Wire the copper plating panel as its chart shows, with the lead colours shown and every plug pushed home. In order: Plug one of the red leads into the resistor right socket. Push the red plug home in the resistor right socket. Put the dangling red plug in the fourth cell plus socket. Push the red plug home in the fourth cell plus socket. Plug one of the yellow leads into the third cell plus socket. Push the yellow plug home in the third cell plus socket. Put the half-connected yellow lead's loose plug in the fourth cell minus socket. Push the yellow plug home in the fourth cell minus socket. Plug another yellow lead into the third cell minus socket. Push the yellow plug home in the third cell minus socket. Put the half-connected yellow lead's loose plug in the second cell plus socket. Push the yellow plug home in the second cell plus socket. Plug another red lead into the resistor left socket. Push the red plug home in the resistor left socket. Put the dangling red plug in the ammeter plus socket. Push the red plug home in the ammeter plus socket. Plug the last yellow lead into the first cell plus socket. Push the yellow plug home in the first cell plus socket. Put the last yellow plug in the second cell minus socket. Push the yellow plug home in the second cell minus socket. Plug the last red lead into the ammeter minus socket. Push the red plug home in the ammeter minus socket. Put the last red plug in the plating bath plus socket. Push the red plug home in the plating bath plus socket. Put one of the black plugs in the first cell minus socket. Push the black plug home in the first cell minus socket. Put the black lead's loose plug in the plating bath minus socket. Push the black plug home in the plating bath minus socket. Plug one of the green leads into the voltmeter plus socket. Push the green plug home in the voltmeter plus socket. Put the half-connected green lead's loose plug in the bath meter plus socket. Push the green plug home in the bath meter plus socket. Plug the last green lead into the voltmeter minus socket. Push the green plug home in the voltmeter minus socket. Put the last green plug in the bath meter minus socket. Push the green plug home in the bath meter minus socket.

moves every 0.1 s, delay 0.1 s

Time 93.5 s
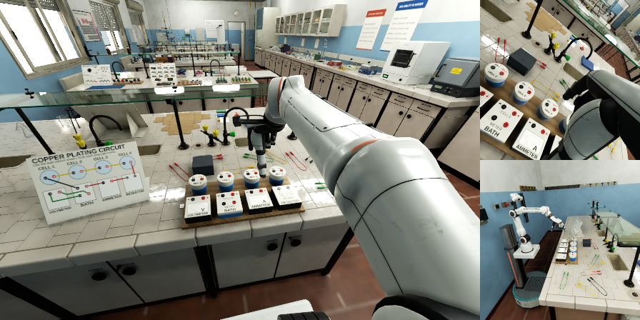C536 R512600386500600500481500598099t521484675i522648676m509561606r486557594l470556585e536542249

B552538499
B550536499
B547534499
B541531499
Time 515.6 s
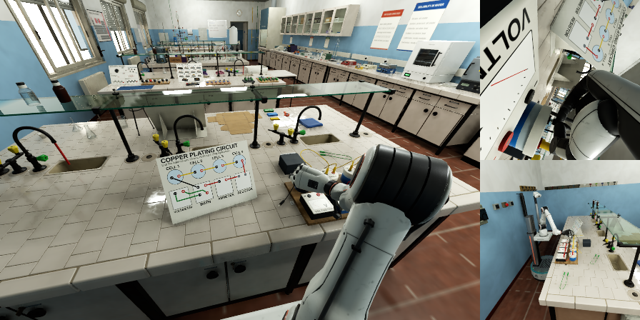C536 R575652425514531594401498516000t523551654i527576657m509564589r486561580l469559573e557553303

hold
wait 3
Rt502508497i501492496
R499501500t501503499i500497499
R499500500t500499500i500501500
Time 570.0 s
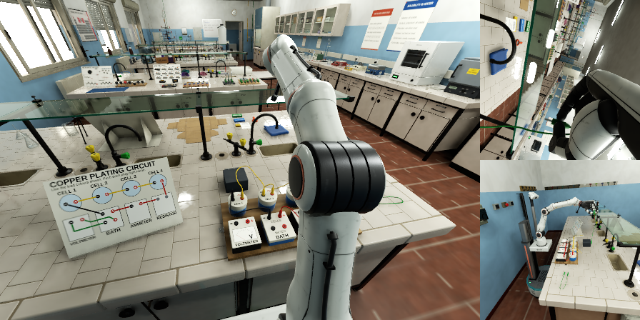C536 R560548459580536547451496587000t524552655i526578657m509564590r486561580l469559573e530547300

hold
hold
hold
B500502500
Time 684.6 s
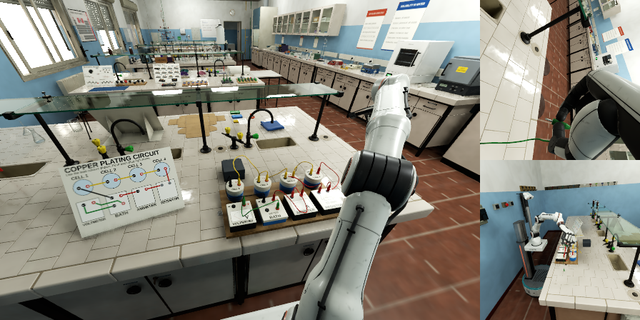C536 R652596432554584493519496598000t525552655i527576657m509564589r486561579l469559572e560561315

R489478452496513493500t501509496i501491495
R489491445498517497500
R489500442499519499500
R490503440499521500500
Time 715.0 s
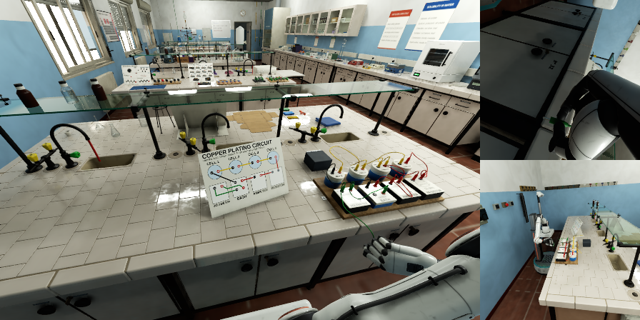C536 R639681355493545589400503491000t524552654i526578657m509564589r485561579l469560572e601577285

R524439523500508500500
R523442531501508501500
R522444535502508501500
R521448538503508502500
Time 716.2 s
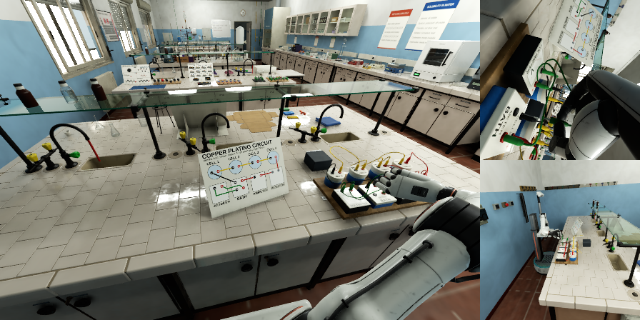C536 R658645404513540591402494517000t524552654i526578657m509564589r485561579l469560572e596579299

R499507503t501509497i502491496
hold
hold
R499500500
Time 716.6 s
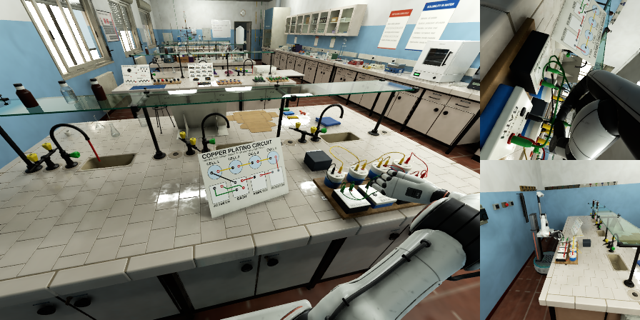C536 R658647405513539591402494517000t524552655i527578657m509564589r485561579l469560572e597580300

hold
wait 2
R499500500
hold
hold
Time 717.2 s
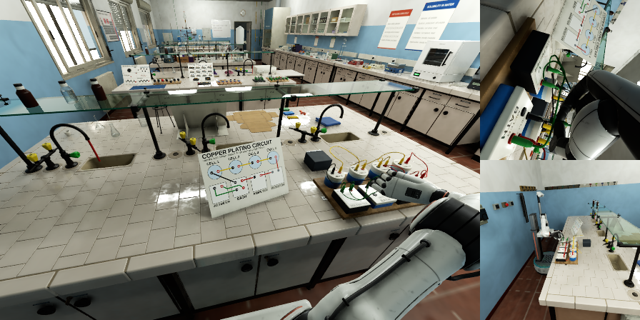C536 R659647405514539591402494517000t524552655i527578657m509564589r485561579l469560572e597580300

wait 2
R499501499
R499503498
R500505498500501501500
R500504498
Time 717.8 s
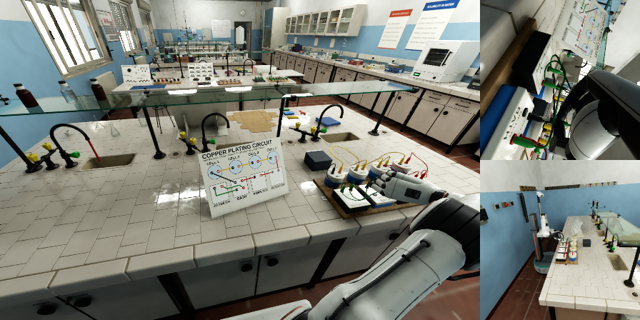C536 R659649405514539591402494517000t524552655i527578657m509564589r485561579l469560572e597581300

R499504499
R499504499
R500505499
R500505499500500501500
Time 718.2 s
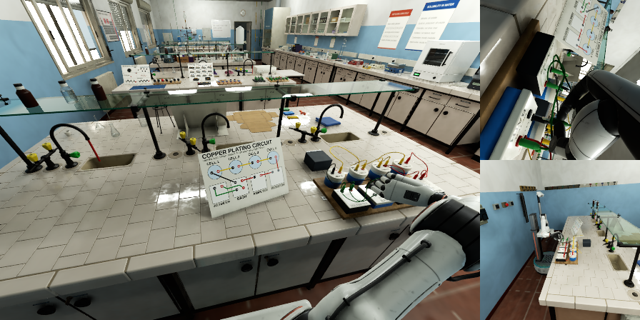C536 R659651405514539591402493518000t524552655i527578657m509564589r485561579l469560572e598581300

R499504499
R499504499
R499504499
R499505499
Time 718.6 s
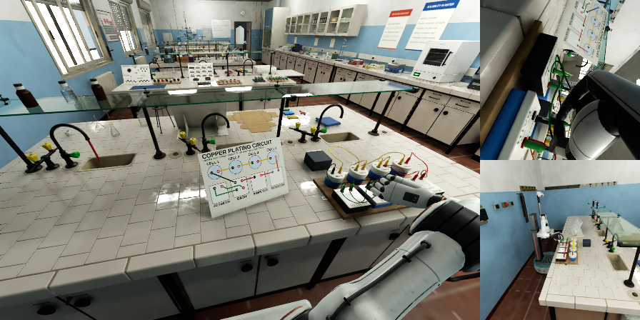C536 R659654404514539591402492518000t524552655i527578657m509564589r485561579l469560572e599583300

R499505499
R499504500
R499503500
R499503500
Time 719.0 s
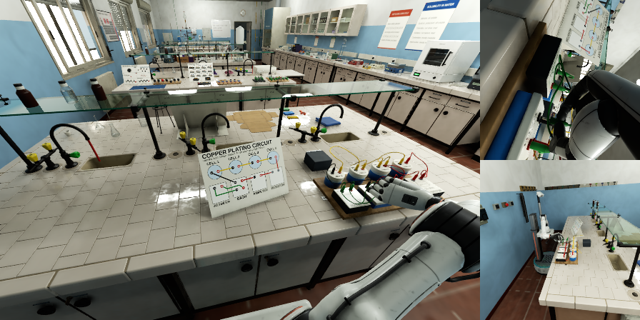C536 R659656404514539591402492518000t524552655i527578657m509564589r485561579l469560572e599584301

R499503499
R499502499
R499502499
R499503500
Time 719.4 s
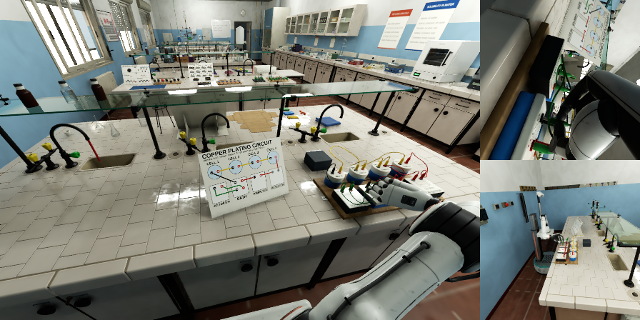C536 R659657404514539591402492518000t524553655i527578657m509564589r485561579l469560572e600584301

R500503500
R500502500
hold
R499499500
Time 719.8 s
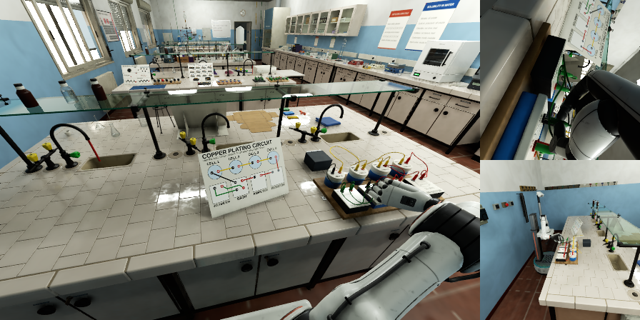C536 R659658405513539591402492518000t524553655i527578657m509564589r485561579l469560572e600585301

hold
R499499499
hold
hold
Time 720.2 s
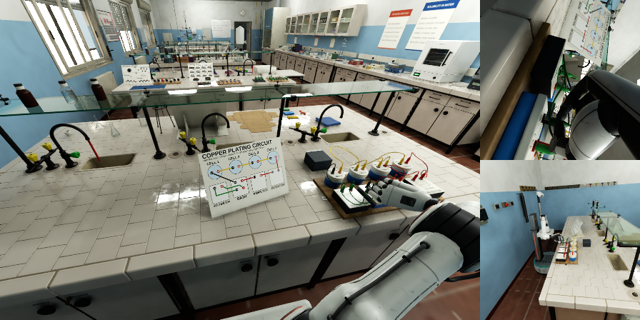C536 R659658404514539591402492518000t524553655i527578657m509564589r485561579l469560572e600584301

hold
hold
R499500500
R499501500
R499502499
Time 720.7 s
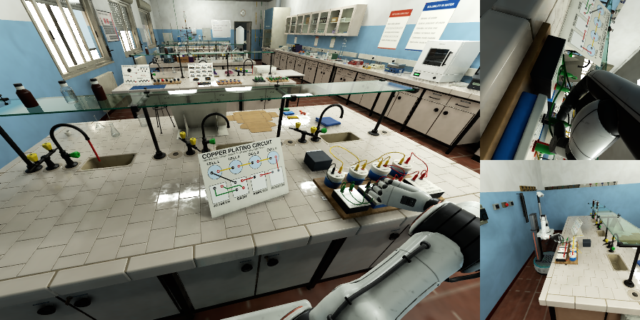C536 R659658405514539591402492518000t524553655i527578657m509564589r485561579l469560572e600585301

R500503499
R500504499
R499504500
R499503500
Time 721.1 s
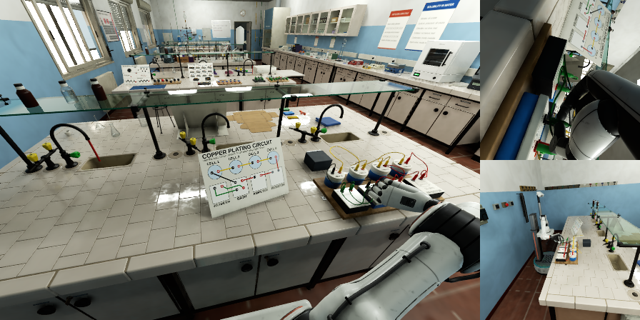C536 R659659404513539591402492518000t524553655i527578657m509564589r485561579l469560572e600585301

hold
hold
hold
R499502500
R499503500
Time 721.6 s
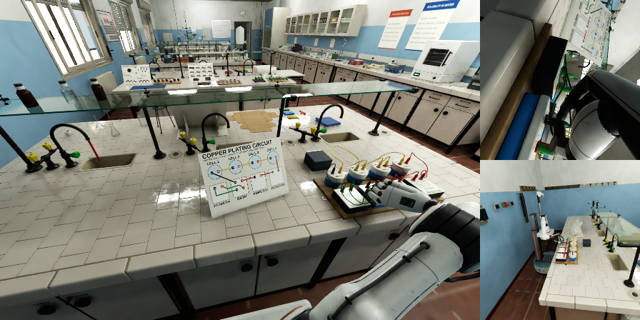C536 R659659405514539591402492518000t523553655i527578657m509564589r485561579l469560572e600585301

R499503499
R499504499
R499505500
hold
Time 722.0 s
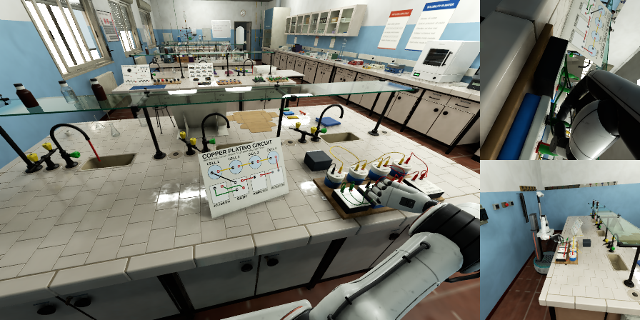C536 R659659404514539591402492518000t522553654i527578657m509564589r485561579l469560572e600585301

hold
hold
R499502500i501492496m500499502r500500501l501500501
Rt503503498i500497497m500498507r501497504l501499502
R499501500t502498499i499504499m500498512r500499507l501498506
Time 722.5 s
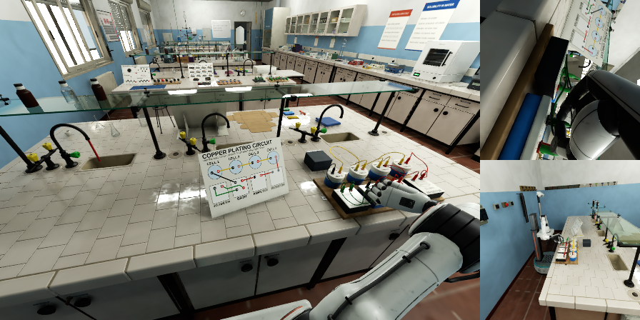C536 R659660404514539591402492518000t522553654i526579657m509563592r486560581l469559573e600585301

R499498500t502496500i499505500m499499511r500498508l501497507
R499491499i499505501m499500504
R499483499m500500503r500500503l500499502
R499479498i500501500m500500503r500500503l500500502
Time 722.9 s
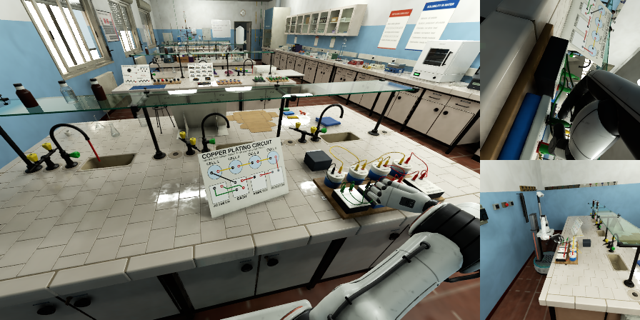C536 R659657404514539591402492518002t524550654i525584657m509562601r486558589l470556580e599584301

R498481498t500499501r500500503l500500502
R499488499t500500501i500499500m500500503r500500503l501500502
Rt500501500r500499502l501500502
Rr500499502l501500502
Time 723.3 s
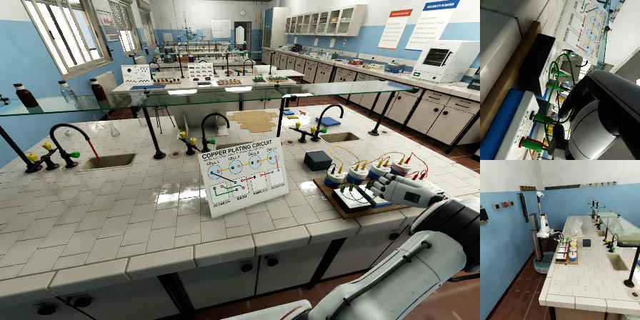C536 R659651404514539591402492518003t524549655i525585657m509561605r486558592l470556582e598582300

hold
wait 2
R499499499
R499498498
hold
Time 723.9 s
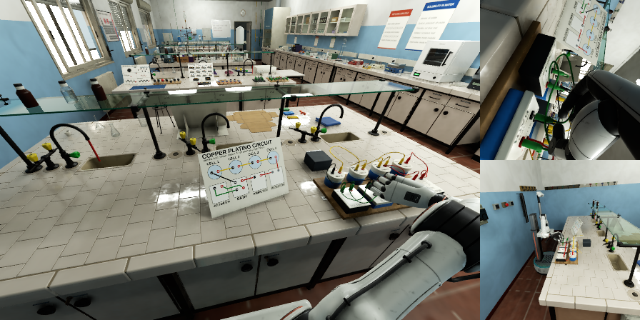C536 R659651404514539591402492518002t524549655i525584657m509561605r486557594l470556584e598582300

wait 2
R498500500t500505500i501494500
hold
R498500501i500494500
R499500500t500503500i500494500
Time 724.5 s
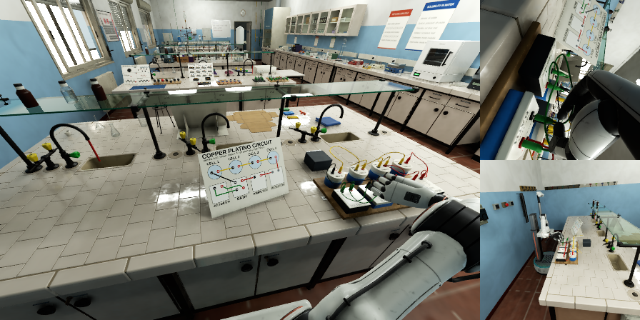C536 R659651404514539591402492518000t524554655i526579657m509561605r486557594l470556584e598581300

R499501500t500503500i501494499
R499502499t500504500i501494499l500499501
R499504499t500504500i501495499
R499505499t500505499
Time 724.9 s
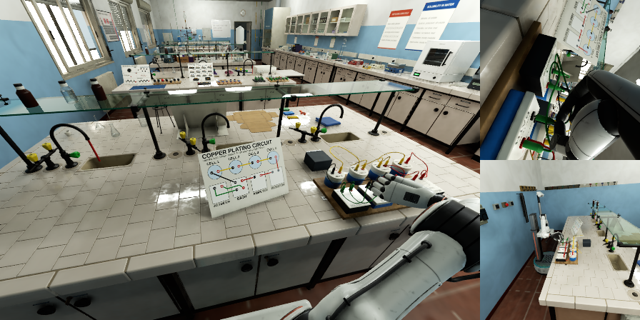C536 R659652404514539591402492518000t523556655i527574658m509561605r486557594l470555585e598582300

R499506500t501506499i500499499
R499507500t502503498i501496497m500500499l500500499
R499509500t502506496i501492495m500500496r500501496l501501497
R499511499t503509495i502488494m500499495r500500496l501501496
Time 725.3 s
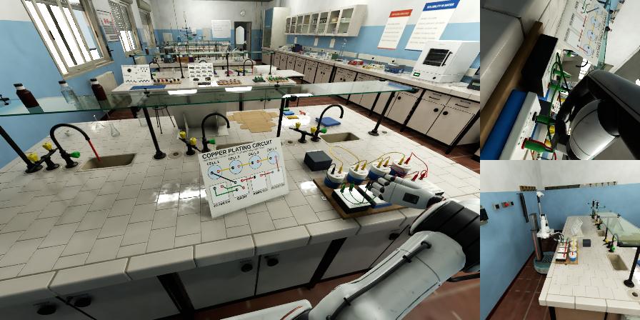C536 R659653404514538591402492518000t523558655i526575657m509562604r486557593l470555584e599583300

R499512499i502488494m500500495r500500496l501501496
R499510500m500500495r500500496l501501496
R499512500m500500495r500500496
R499514500m500500496r500501496l500501497
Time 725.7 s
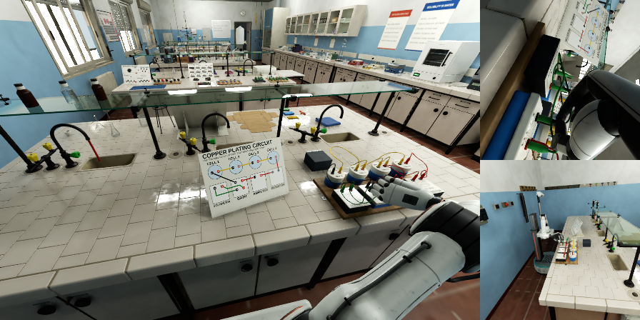C536 R659654404514538591402492518000t523558655i526574657m509561597r486557587l470557578e600583301

R499517500m500500496r500501496l500501497
R500500501500500500500m500500496r500501496l500501497
Rm500500496r499501496l500501497
Rm500501497l500501497
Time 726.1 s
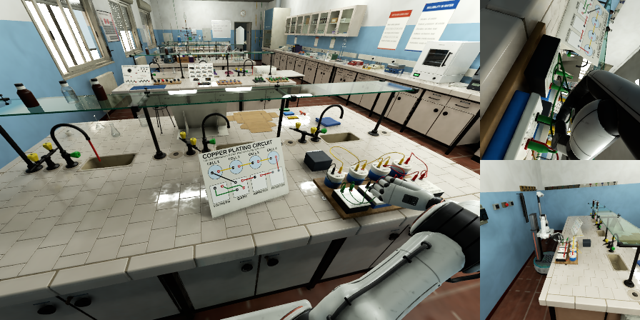C536 R659654404514538591402492518000t523558655i526574658m510562593r486558583l470558575e599583300

Rt503510495m500502498r499502498l500501498
Rm500502498r500502498
hold
R499500500r500501499
hold
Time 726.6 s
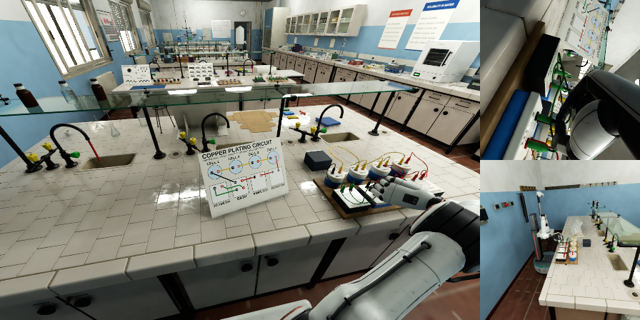C536 R659654404514538591402492518000t523558655i526574658m510564589r486561580l469559572e599583300

R499499500
hold
R499500500
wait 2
Rt503506496i502493495m499499503r500500502l501499502
Rt502498498i500503497m499499507r500498506l501499504
Rt502491499i499511499m499498513r500497511l500499507
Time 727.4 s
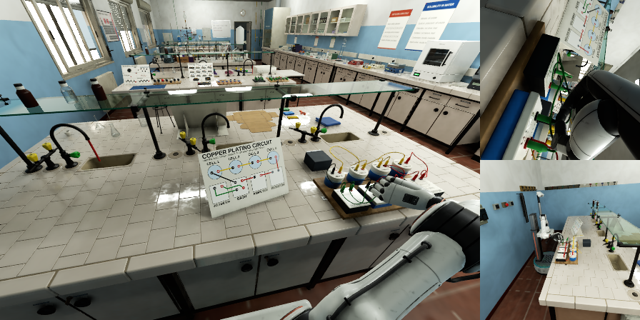C536 R659654404514538591402492518000t523557655i527574657m509563591r486560581l469559574e599583300

Rt501489500i498512500m500499507r500498506l501497509
Rt500492501i498509501m500500503r500500503
Ri499505501m500500503r500500503l501498504
Ri499503500m500499505l500500502
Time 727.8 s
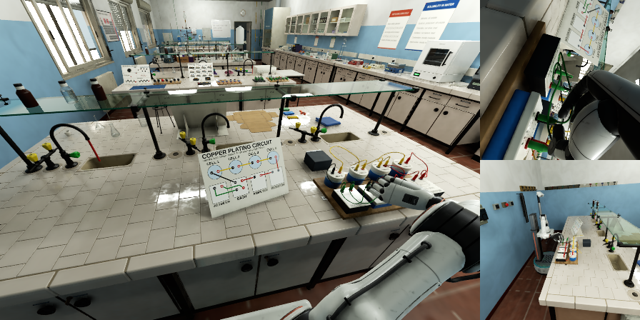C536 R659654404514538591402492518006t524547654i525587657m509562601r486558590l470555583e599583300

Rm500500503r500500503
R498498495i500501500m500501502r500500502
R498497489
R497496483i500499500
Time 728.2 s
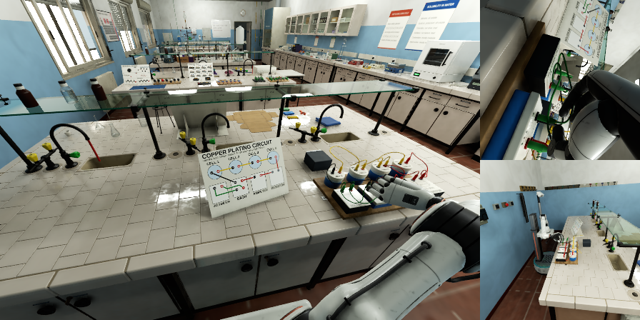C536 R659654403514538591402492518007t524547655i525589657m509562604r486558593l470556585e599582299

R496495477m500500501
R495490467i500498500
R494485457
R494480453
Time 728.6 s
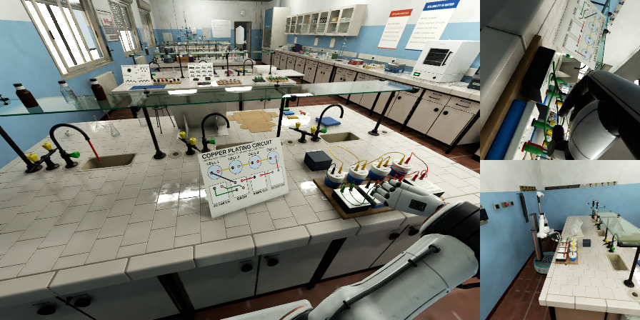C536 R657650388515537592402492519007t524547655i525588657m509562605r486557593l470556585e595574292

R496479456
R500482462
R503488468
R504493474
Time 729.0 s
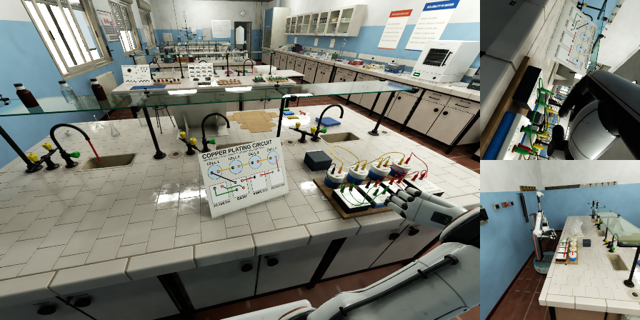C536 R657642371514537592402492519006t524547655i525587657m509562605r486557593l470556585e592567284

R503495479
R501497487
hold
R499500500
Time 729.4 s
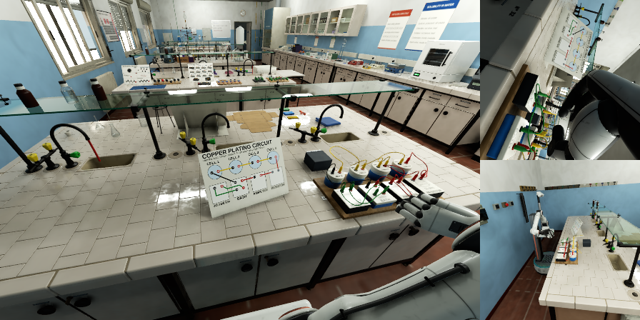C536 R658641365514538592402492518006t524547655i525587657m509562605r486557593l470556585e592567281

hold
hold
hold
hold
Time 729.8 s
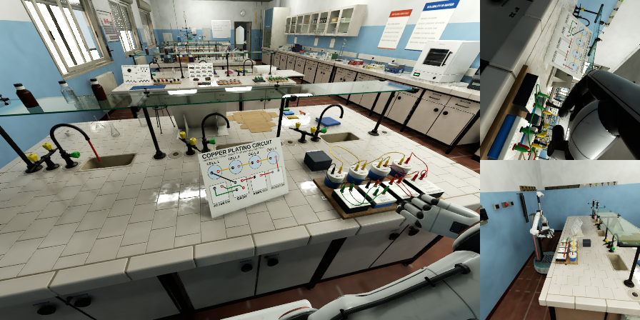C536 R658641365514538592402492518006t524547655i525587657m509562605r486557593l470556585e593567281

hold
hold
hold
hold
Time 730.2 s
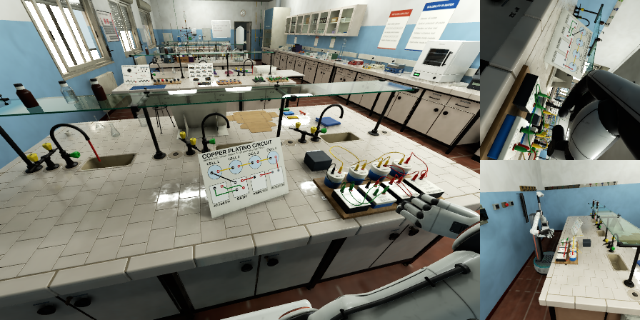C536 R658641365514538592402492518006t524547655i525587657m509562605r486557593l470556585e593567281

done
